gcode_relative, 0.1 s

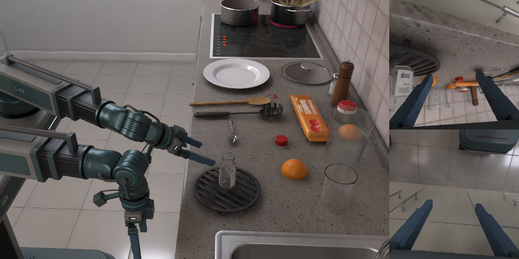R 498 -253 251, 0 -1 -100, 0 100 -1, 80. L 648 -5 344, 71 36 -61, -44 90 1, 80. Camera 677 -915 1059, -5 82 -57, 100 5 -1

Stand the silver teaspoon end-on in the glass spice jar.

T2 G91 G1 X4.4 Y13.7 Z0.1 A-0.1 B0.1 C4.1 S80.0
